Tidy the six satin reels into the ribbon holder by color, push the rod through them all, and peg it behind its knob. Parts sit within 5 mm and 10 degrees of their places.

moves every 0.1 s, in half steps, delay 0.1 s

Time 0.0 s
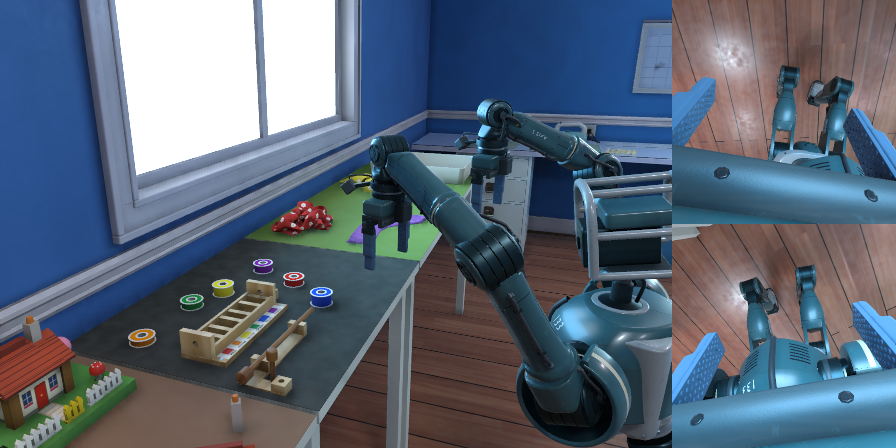C518 R586595556500600500562500578110e652575564 L524606506501600500562500579110e557581447

hold
R500498500 L500498500
R500490500e500490500 L500490500e500490500
R500480500e500478500 L500480500e500478500
R500470500e500468500 L500470500e500468500
R500460500e500462500 L500462500e500462500
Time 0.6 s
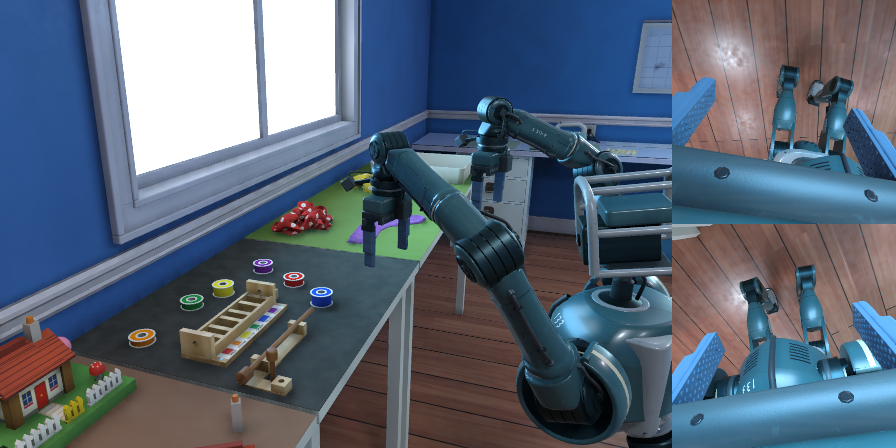C518 R586593557500600500562500578110e651573564 L524605506501600500562500579110e557579447

R500452500e498458499 L500452500e501458502
R500448500e497454490 L500446500e502456506
R500450500e499454488 L500450500e501458504
R500454500e500456494 L500456500e501456502
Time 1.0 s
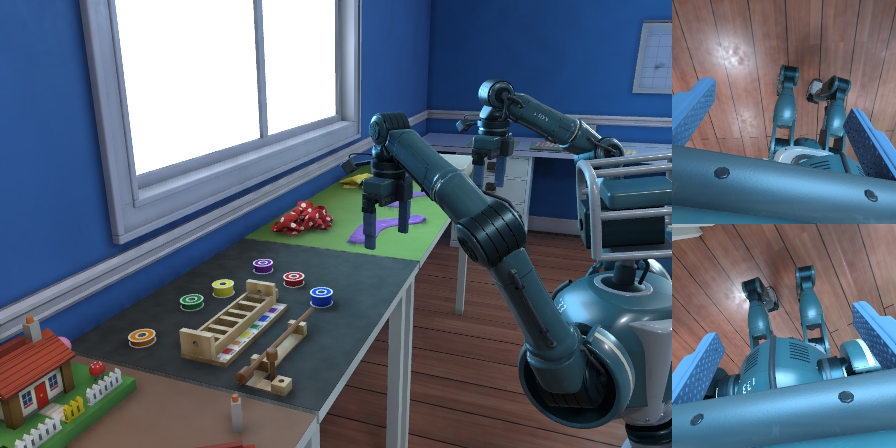C518 R586583557500600500562500578110e651565564 L524594506501600500562500578110e557571448

R500458500e500456500 L500458500e500458500
R500458500e501458498 L500458500e500458500
R500460500e501458504 L500460500e499458498
R500458500e501458502 L500458500e499458498
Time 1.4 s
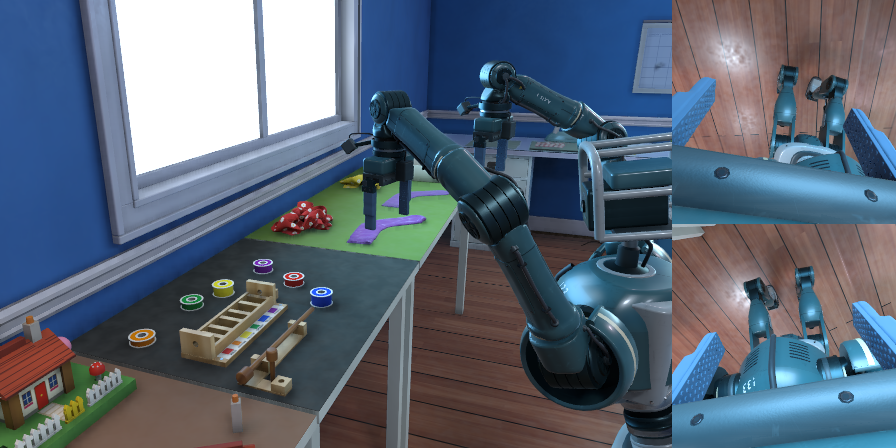C518 R586573557500600500562500578110e651556562 L524585506501600500562500578110e557562448

R500460500e500460506 L500460500e499458498
R500458500e500458500 L500458500e500458500
R500458500e501458502 L500458500e500458500
R500456500e501456498 L500456500e500458500
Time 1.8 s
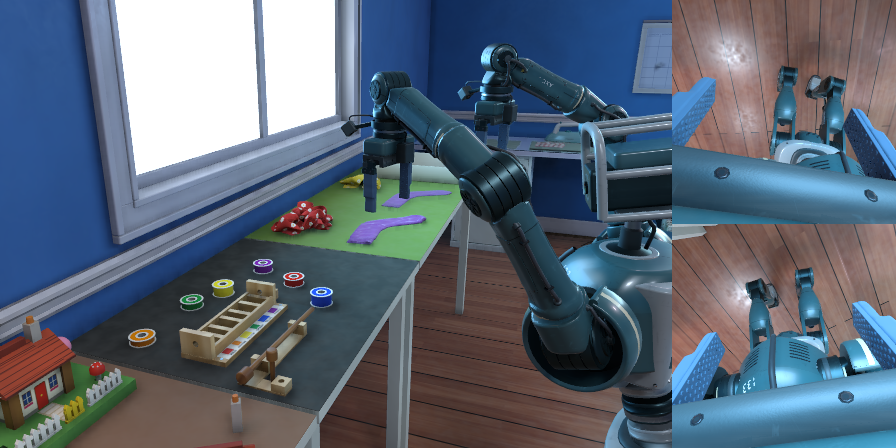C518 R586566556500600500562500578110e651547563 L524577506501600500562500579110e557553448

R500456500e501456498 L500458500e500458500
R500456500e501456496 L500456500e500456500
R500458500e500456500 L500458500e500458500
R500460500e499458504 L500458500e500458500
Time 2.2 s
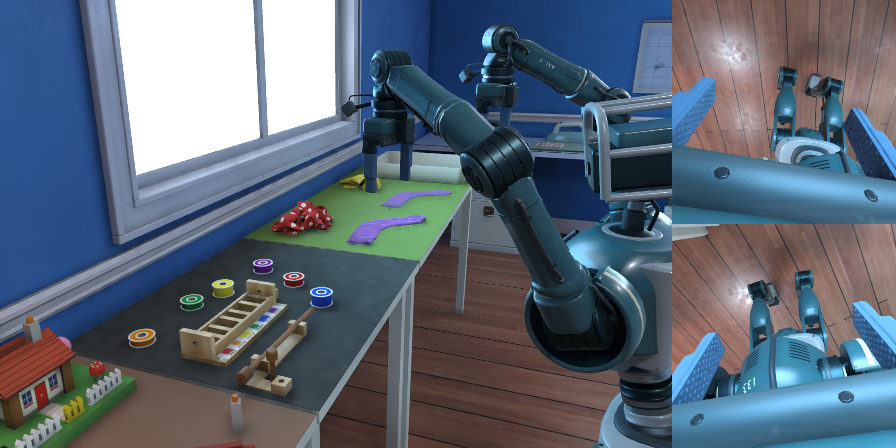C518 R586556557500600500562500578110e651537563 L524568506501600500562500579110e557544448

R500458500e501458502 L500458500e500458500
R500458500e500458500 L500458500e500458500
R500460500e501460504 L500460500e499458498
R500460500e499458504 L500460500e499458498
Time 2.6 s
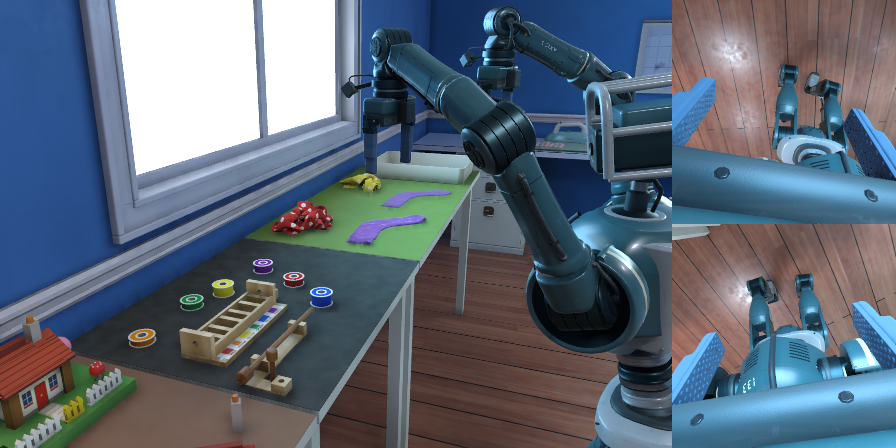C518 R586547556500600500562500578110e651529563 L524558506501600500562500579110e557535448

R500460500e500460506 L500460500e499458498
R500464500e502460508 L500464500e499458496
R500472500e504462507 L500474500e500462494
R500484500e503476503 L500484500e501476496
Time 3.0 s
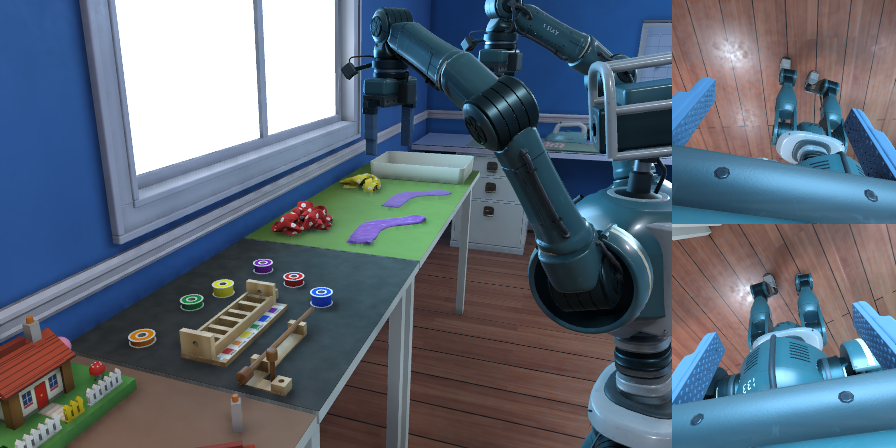C518 R586538556500600500562500578110e651520564 L524550506501600500562500578110e557526448

hold
hold
hold
B503500504
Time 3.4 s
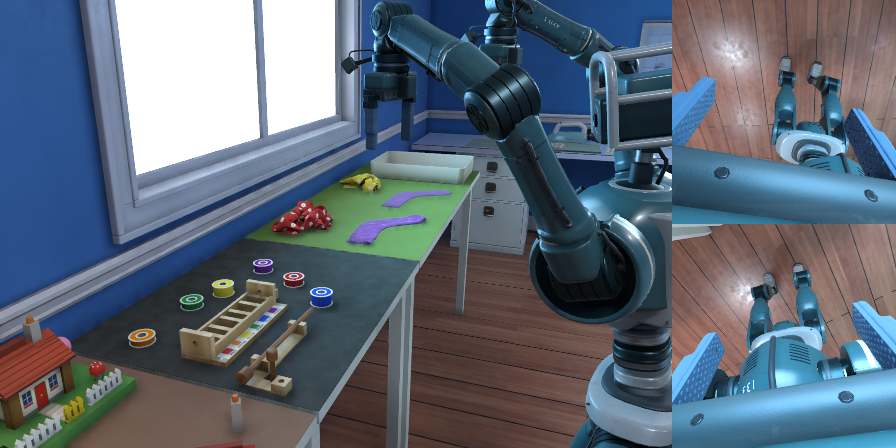C518 R586537557500600500562500578110e652517565 L524548506501600500562500579110e557523447

B510499513
B520498526
B529498538
B538498549
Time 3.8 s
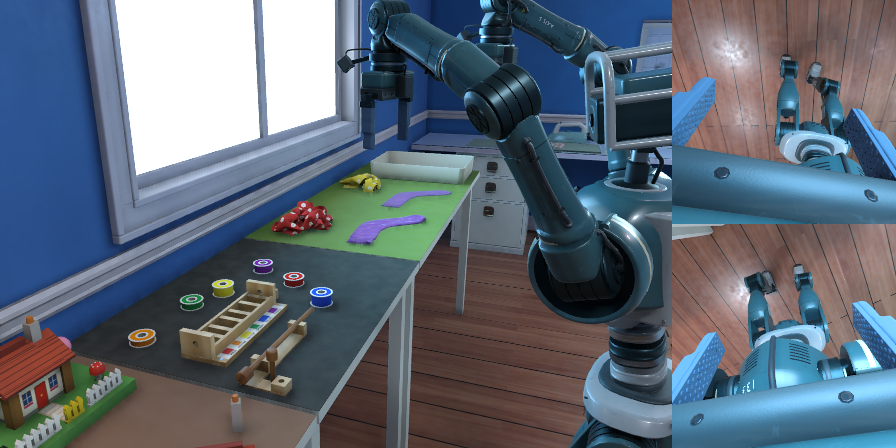C518 R581536557500600500559500580110e646517568 L521547504500600500559500581110e556523447

B545498558
B551498567
B556498573
B559498578
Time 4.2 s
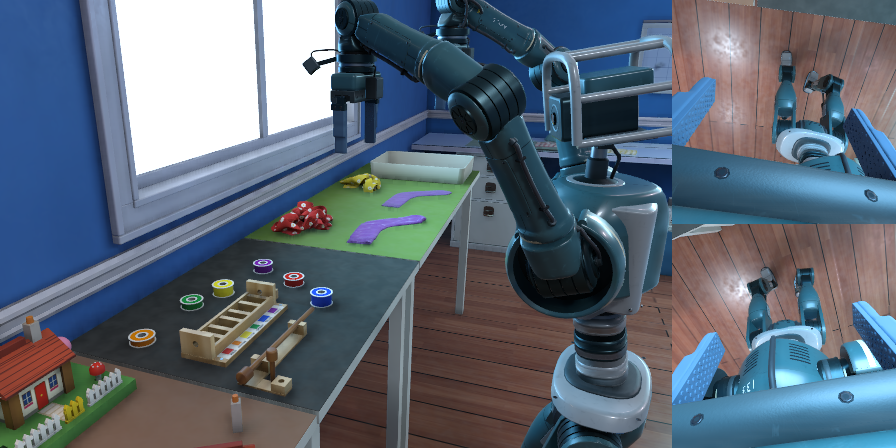C518 R560536558500600500548500588110e619517578 L508548498500600500547500588110e550523444

B561498579
B561498580
B559498577
B557499575
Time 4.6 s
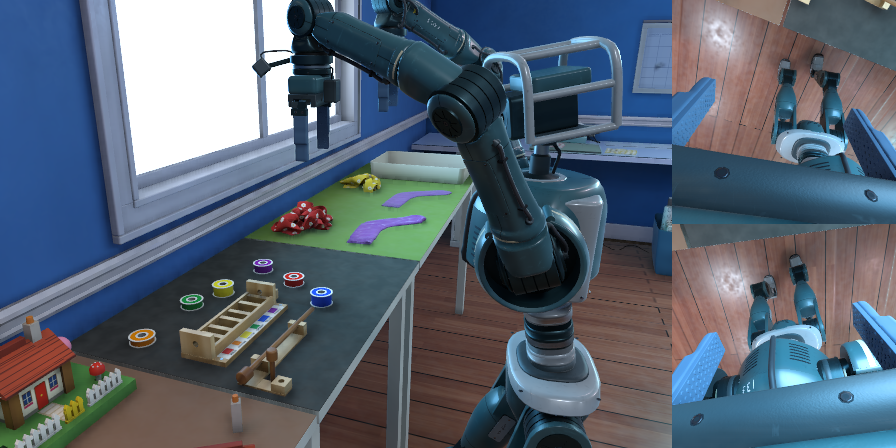C518 R522537552500600500524500597110e579517586 L487548480501600500523500597110e542523440

B553499569
B547498561
B539498552
B530498541
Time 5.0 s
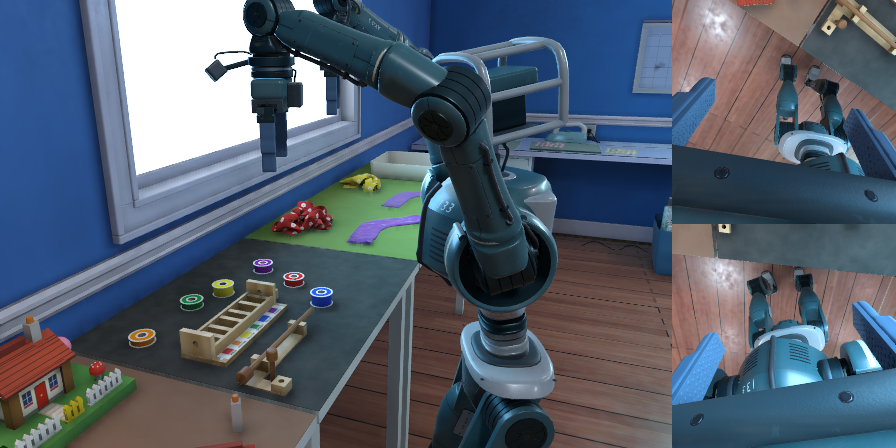C518 R497537541500600500506500600110e543517585 L475548464501600500505500600110e536523434

B522498529
B513499517
hold
hold
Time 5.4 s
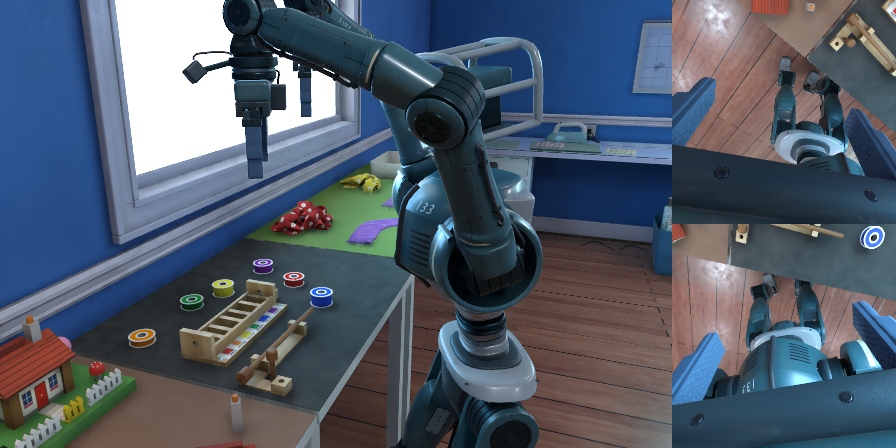C518 R482537532500600500494500600110e526517582 L470548454501600500494500600110e534523431

hold
hold
hold
hold
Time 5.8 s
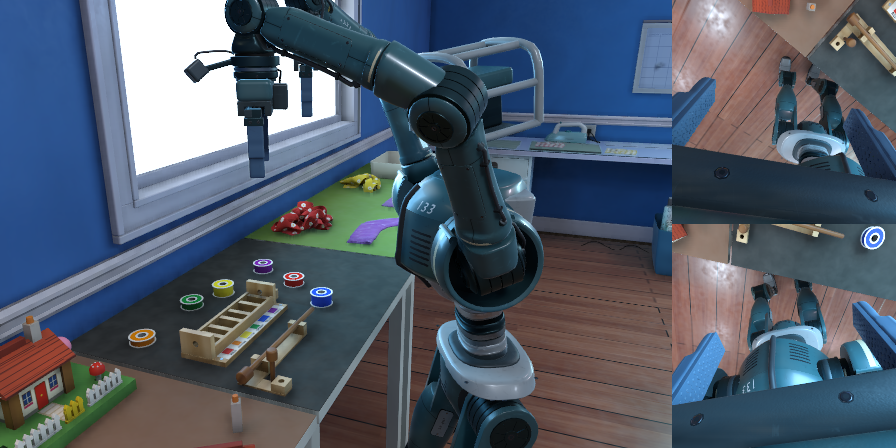C518 R483536532500600500494500600110e527517582 L471548454501600500494500600110e534523431

hold
hold
hold
hold
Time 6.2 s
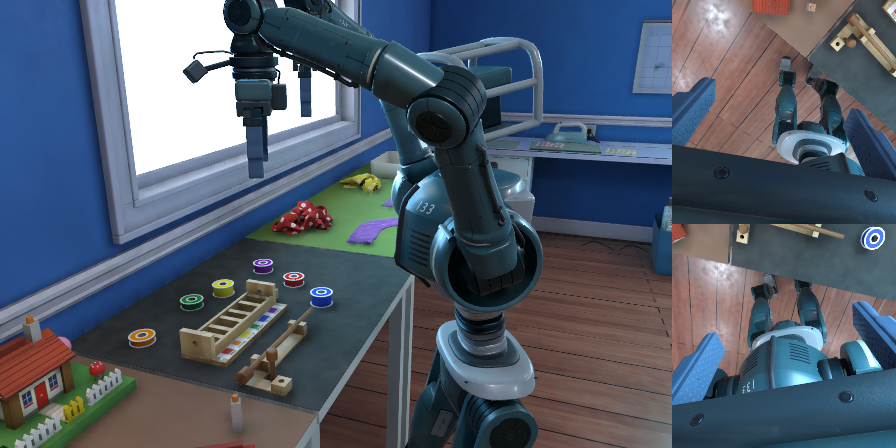C518 R483536532500600500494500600110e526517582 L470548454501600500494500600110e534523431

E487510
E460531
E425558
E394582
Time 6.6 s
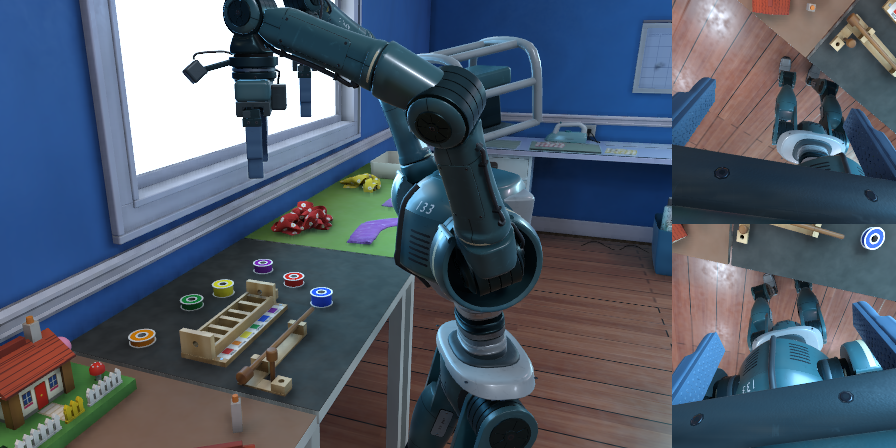C518 R483536532500600500494500600110e526517582 L470548454501600500494500600110e534523431

E375596
E373598
E388586
E418563
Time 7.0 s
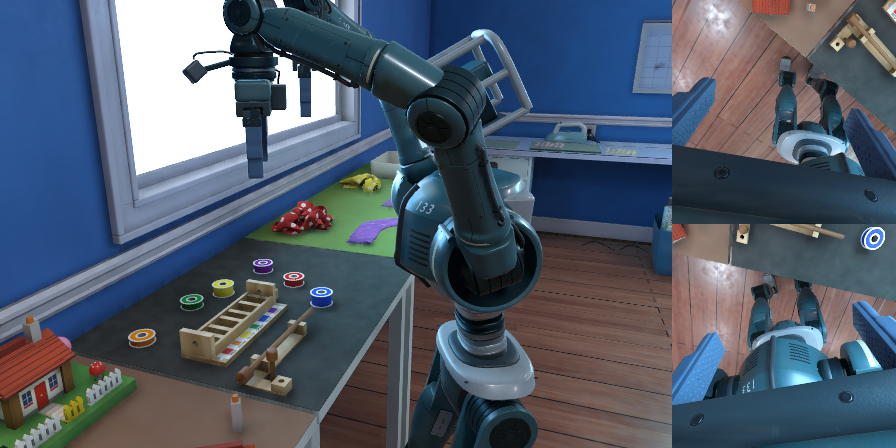C518 R483536532500600500494500600110e526517582 L470548454501600500494500600110e534523431

hold
hold
hold
hold
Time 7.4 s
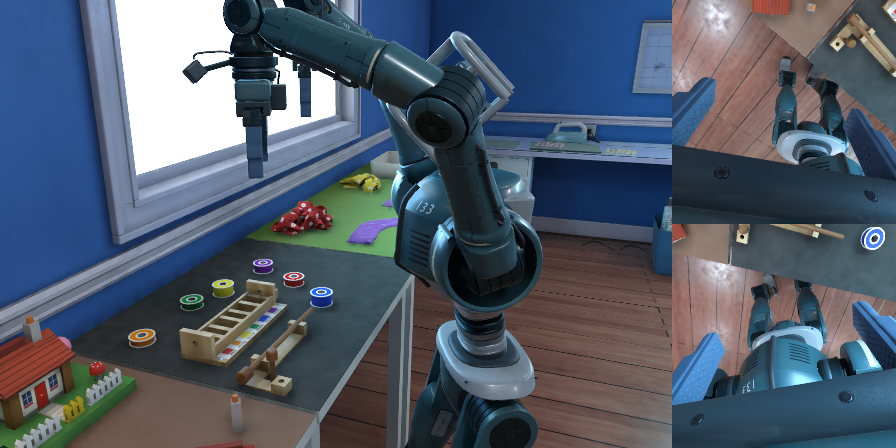C518 R483536532500600500494500600110e526517582 L470548454501600500494500600110e534523431

hold
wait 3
R500502496499498498500
R500506489497496497500
R501512480492494495500
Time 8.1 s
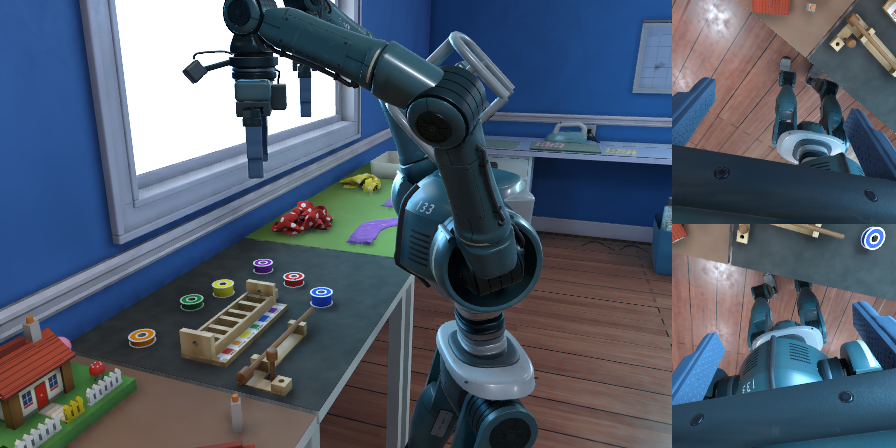C518 R483537532501600500494500600110e526517582 L470548454501600500494500600110e534523431

R503516473488492492500
R505520466486490490500
R508522459482488487500
R512524451479486484500
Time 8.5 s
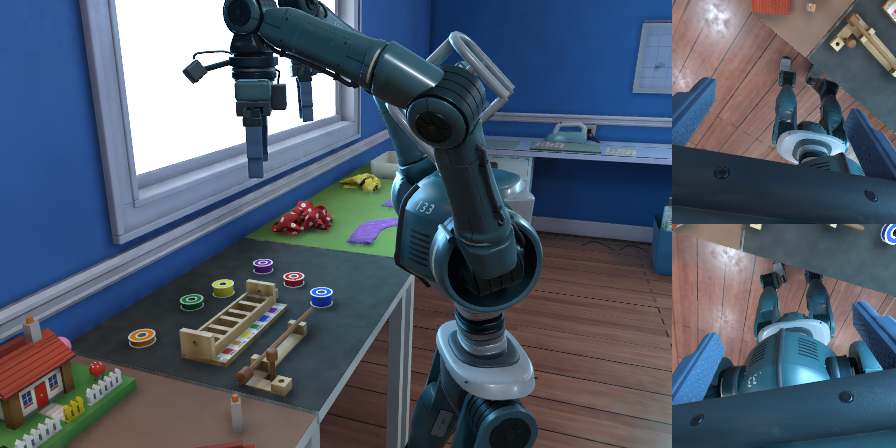C518 R484540527506600493488508599110e523518582 L470548454501600500494500600110e534523431

R516524445475486479500
R522524439472486476500
R529518436469484473500e452530507
R538512435467484469500e448534509
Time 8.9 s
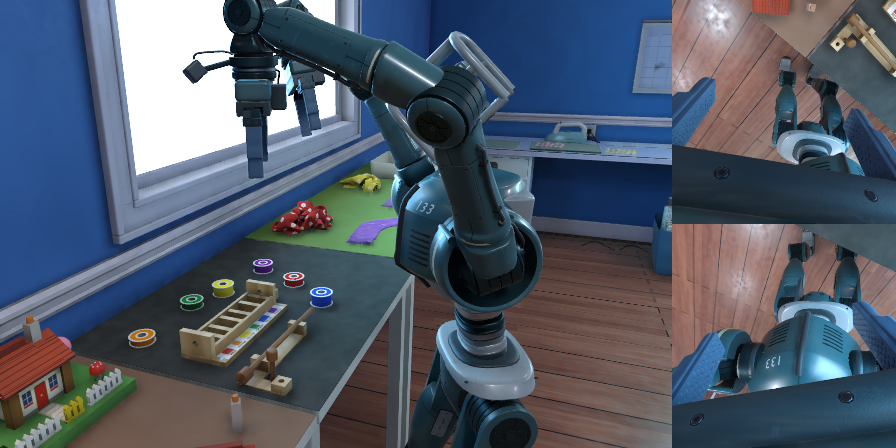C518 R486544517519596480481524595110e516522583 L470548454501600500494500600110e534523431

R544502435463486465500e448538511
R549490437459486460500e448540511
R551478443458488456500e447546511
R551462449456490450500e447552513
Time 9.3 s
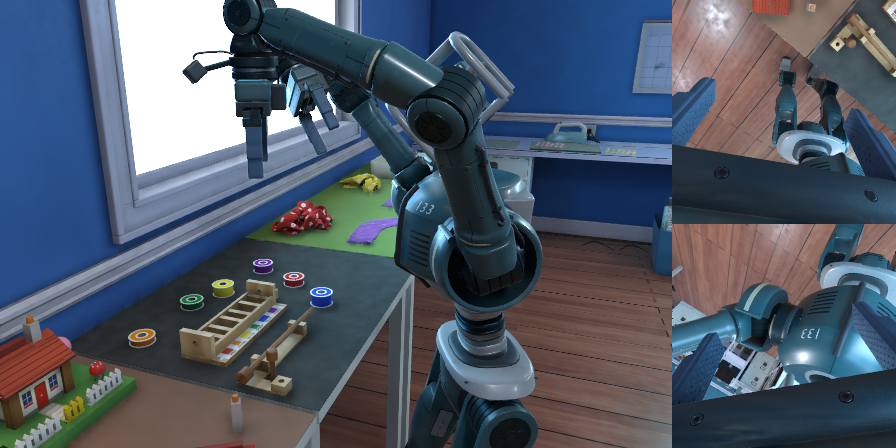C518 R495546503543581460480551584110e506530585 L470548454501600500494500600110e534523431

R549446460456492446500e446558516
R542430474457494441500e446564516
R530416489459496434500e449570517
R517406505459496430500e451576518
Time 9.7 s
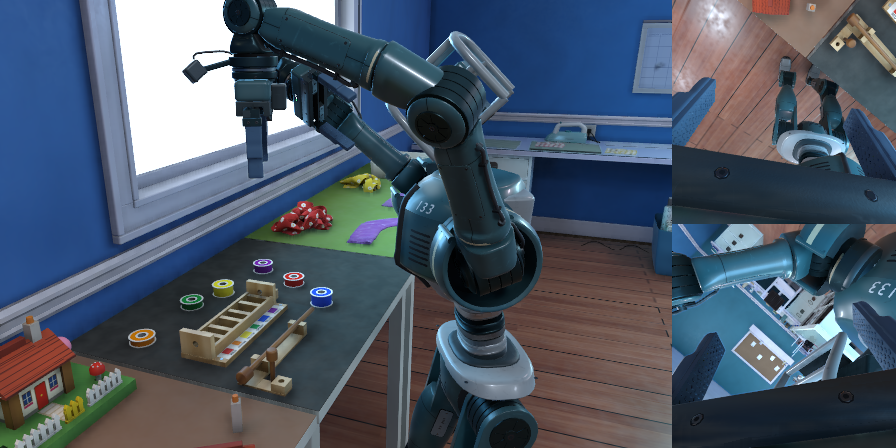C518 R505537493570545444500578562110e494541588 L470548454501600500494500600110e534523431

R499396522460496427500e456582519
R476392539463496424500e460586519
R455394557468496420500e465592520
R434402574472496419500e470596524
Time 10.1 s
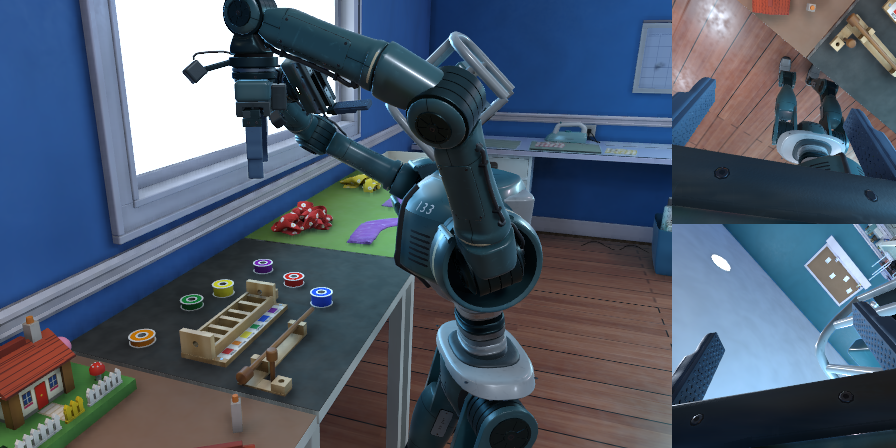C518 R507514496579481442546581536110e485558592 L470548454501600500494500600110e534523431

R413416588473494416500e477604524
R394434599475490415500e485602523
R380456607480488418500e495604525
R372476614483486419500e501608525 Le500500500
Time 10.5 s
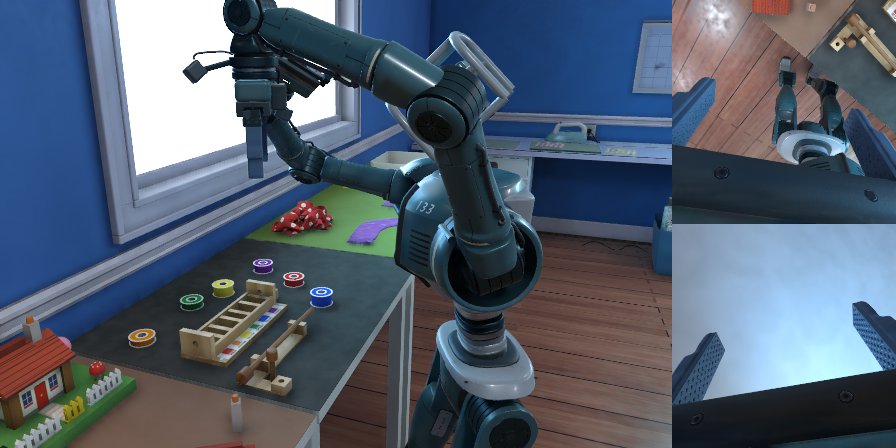C518 R490496513553430453584546527110e480578597 L470548454501600500494500600110e534523431

R371500618485482420500e509608524
R377524616489480423500e519604527
R382548614490476427500e528604528
R395564609492474433500e535600525
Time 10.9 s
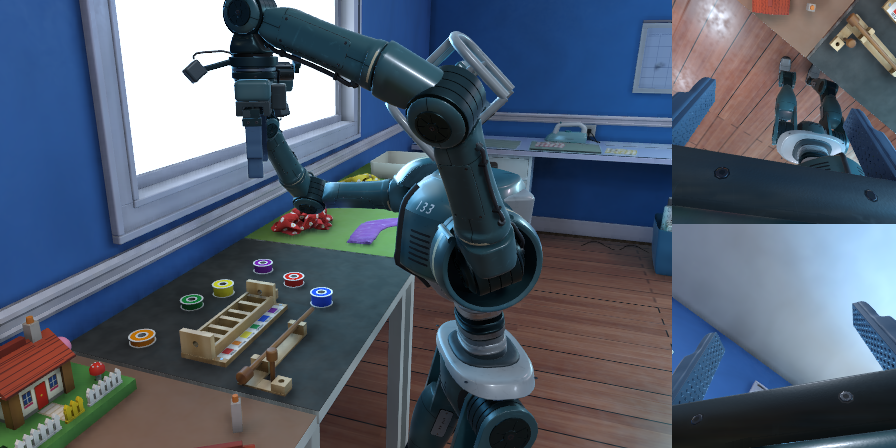C518 R463495537509407465593495535110e482600603 L470548454501600500494500600110e534523431

R412580601493472436500e544596526
R432590593495472440500e551588528
R452594584497472446500e557584528
R468600576498470449500e563578526
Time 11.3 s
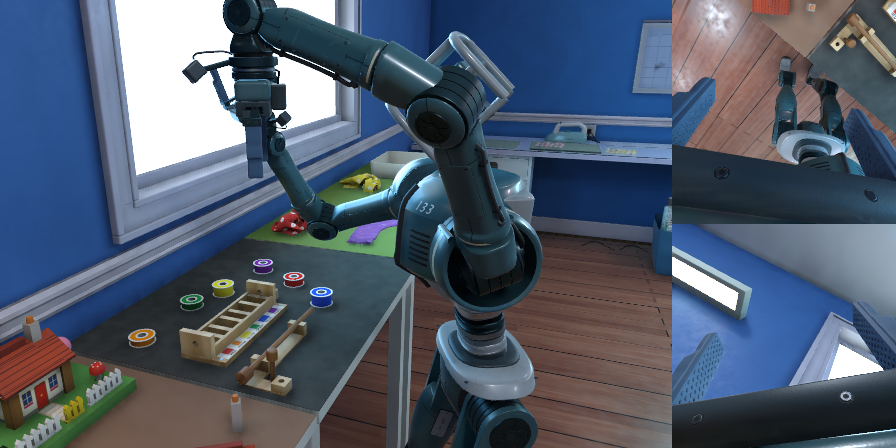C518 R444511559471410467573457553110e492620610 L470548454501600500494500600110e534523431

R482604566502470452500e570570527
R490608559504472454500e575562530
R494610553505474456500e578552531
R487620552508478452500e580542532
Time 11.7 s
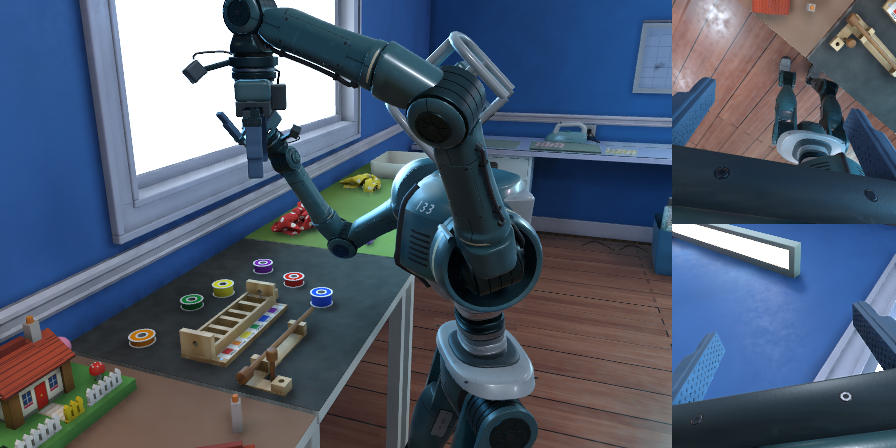C518 R439533574449425457540436565110e507635616 L470548454501600500494500600110e534523431

R482630556511482449500e581532534
R476644562511486445500e582522536
R475654571509490439500e582512538
R478662579508494435500e580504537
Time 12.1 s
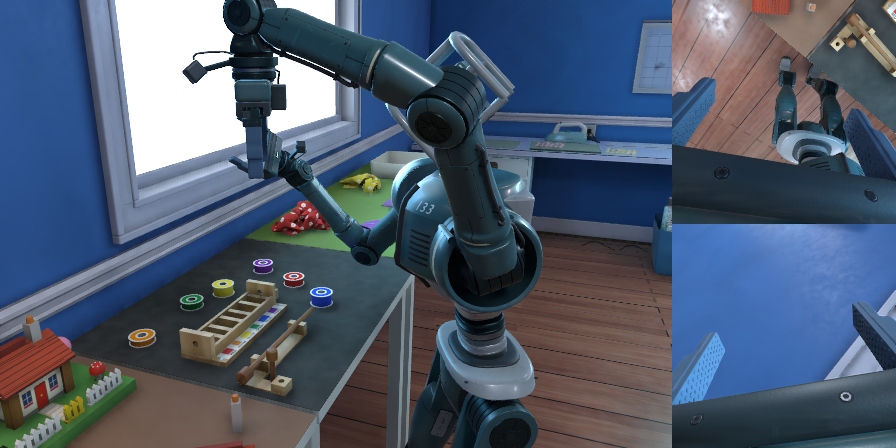C518 R436560586432451445505423563110e524643623 L470548454501600500494500600110e534523431

R487664586507496433500e575496536
R501662589505498434500e571488536
R516652590503500435500e566482533
R530640587502502437500e561478531
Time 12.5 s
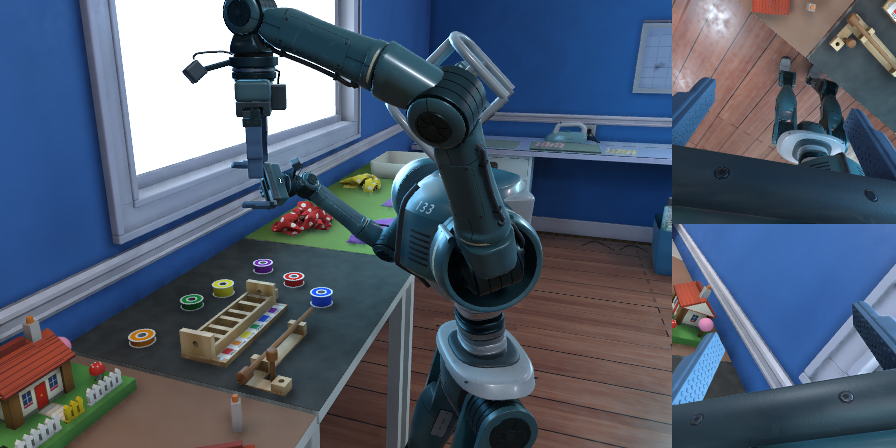C518 R434594603420489441466427559110e540642630 L470548454501600500494500600110e534523431

R542626585503502439500e555476529
R551612579500502442500
R557598573499504445500
R560584565498504449500
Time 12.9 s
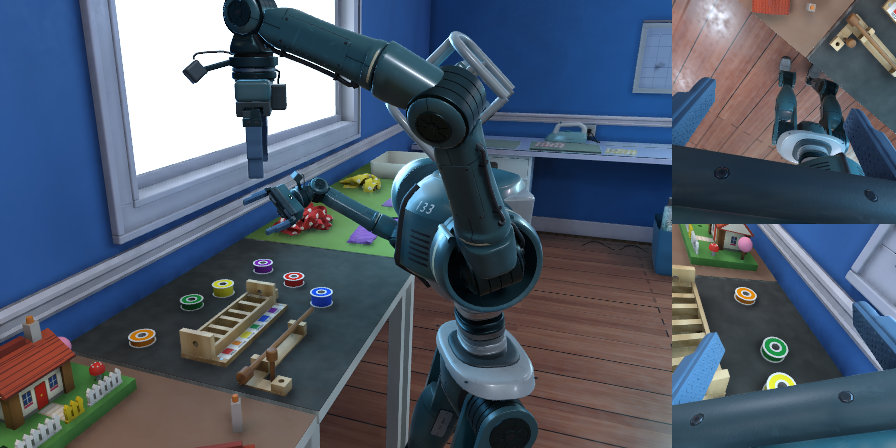C518 R443622621423525442438448559110e552638636 L470548454501600500494500600110e534523431

R563570560500504453500
R561558554499504458500
R558548547499506462500
R554540542498506465500
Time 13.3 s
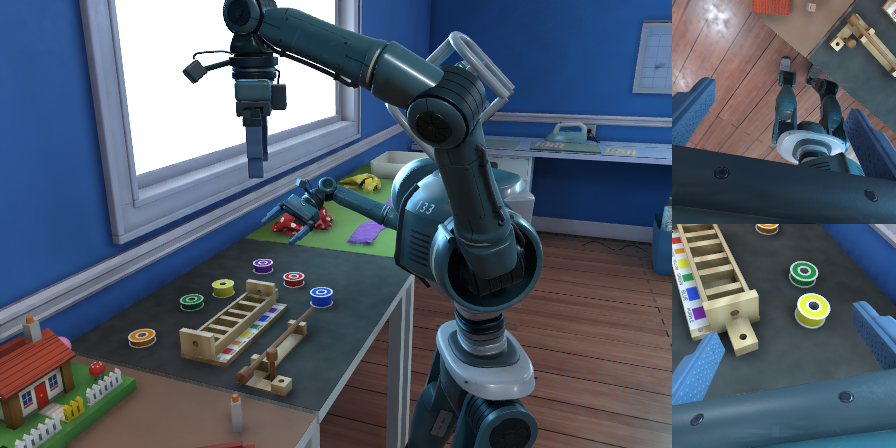C518 R456637634434549444427472562110e559632640 L470548454501600500494500600110e534523431

R550532537497504469500
R543524531498502473500
R537520525498502477500
R531514520500502483500e512482508
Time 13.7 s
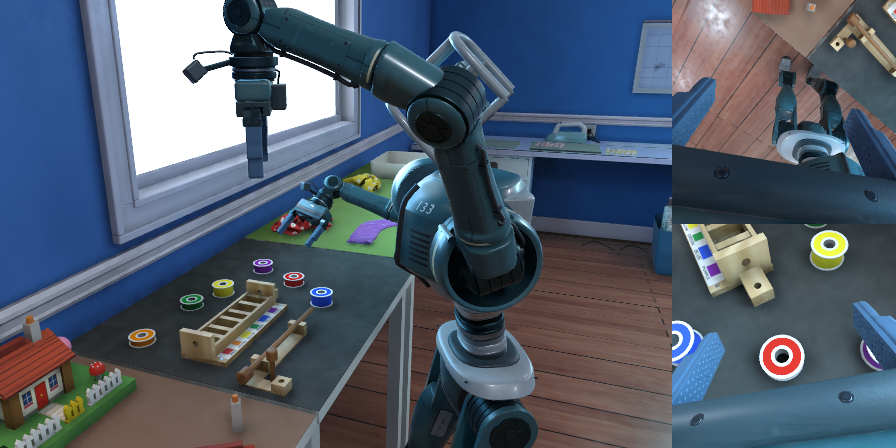C518 R466644642445562445424491565110e563628642 L470548454501600500494500600110e534523431

R525510516500502487500
R517506511500502489500
R510504505
hold
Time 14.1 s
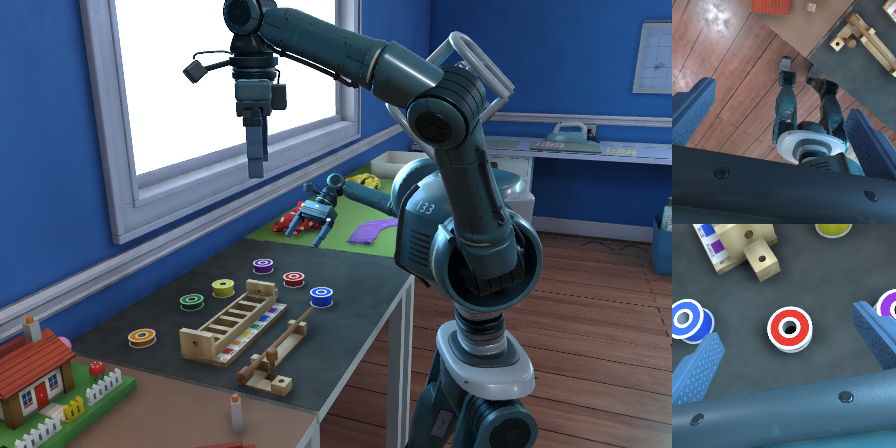C518 R472646646451568445425499566110e565625644 L470548454501600500494500600110e534523431

hold
hold
R500518500499500498472
R500538500
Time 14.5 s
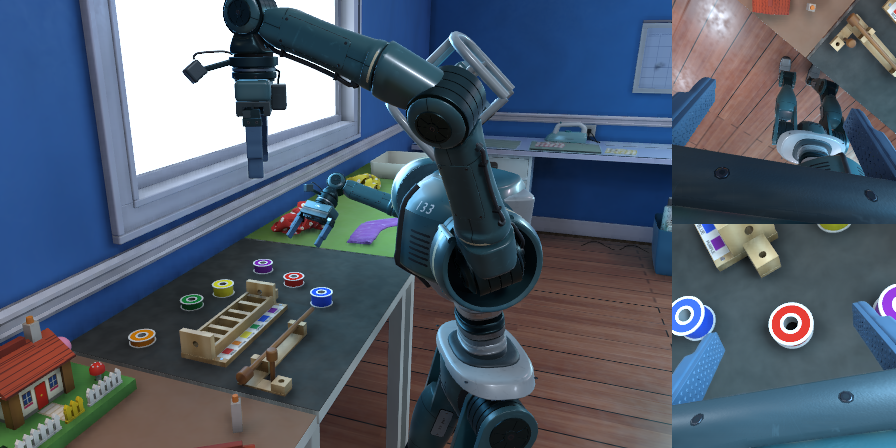C518 R473646646451568445425499566110e565625644 L470548454501600500494500600110e534523431

R499564503
R501580502
R501572502
R500552500
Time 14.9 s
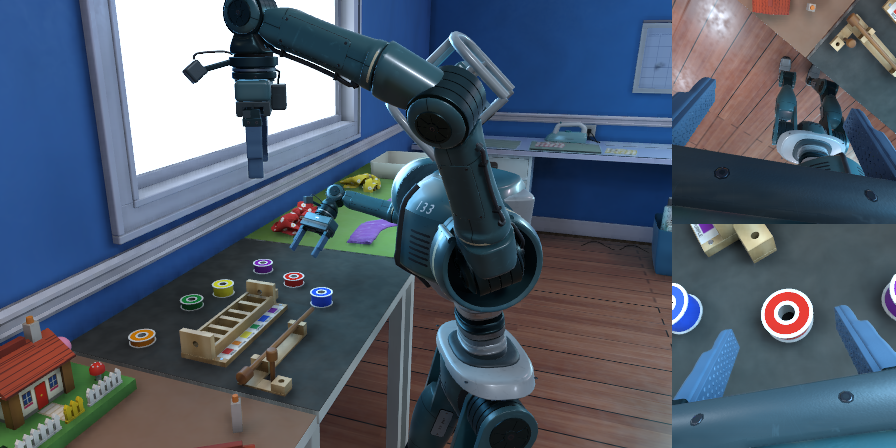C518 R472656646452568445425500566083e565628642 L470548454501600500494500600110e534523431

R500526500
hold
hold
hold
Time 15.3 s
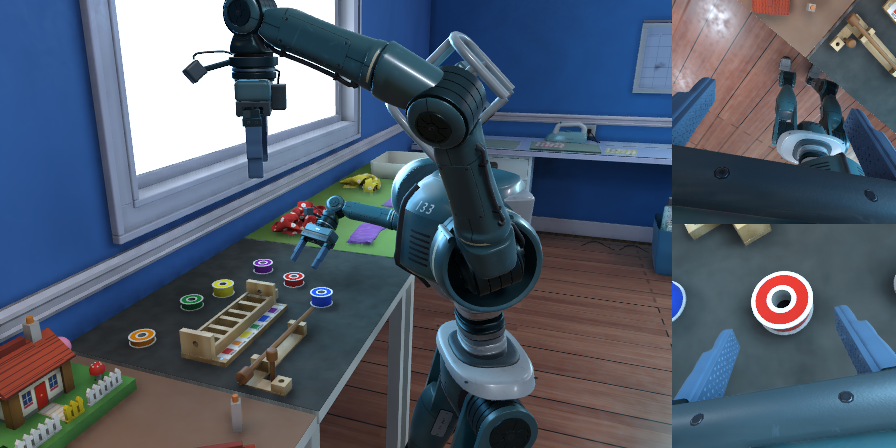C518 R473665646452568445425500566082e565631640 L470548454501600500494500600110e534523431

R497506497e501496502
R493516492
R487526483
R483534477
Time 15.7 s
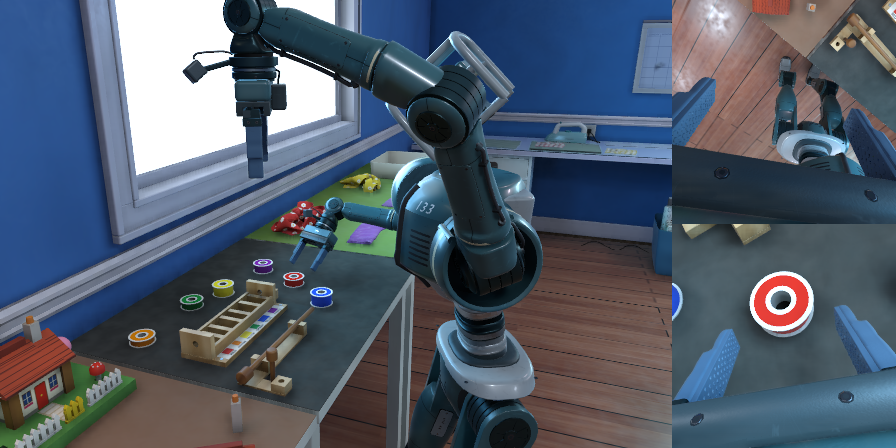C518 R472667645452568445425500566082e564630640 L470548454501600500494500600110e534523431

R480534475
R479530478
R482522481500502500500
R488516485
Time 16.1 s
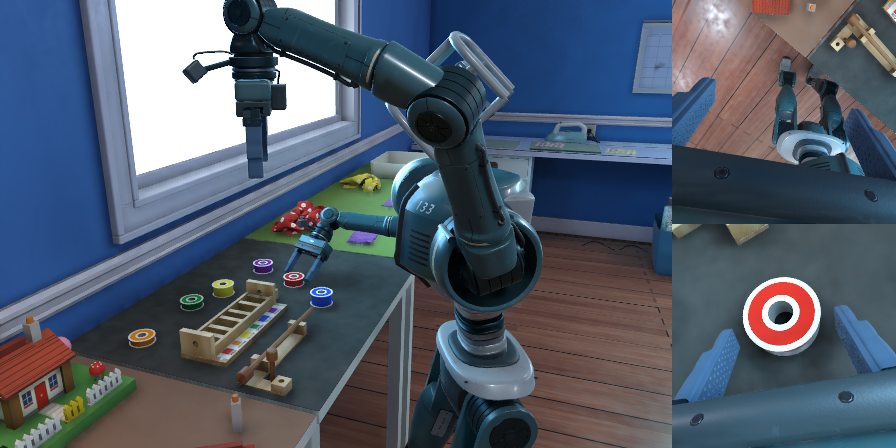C518 R468673641452568445425500566082e562633639 L470548454501600500494500600110e534523431

R495508491
hold
R500500500
hold
R500500500500500500477
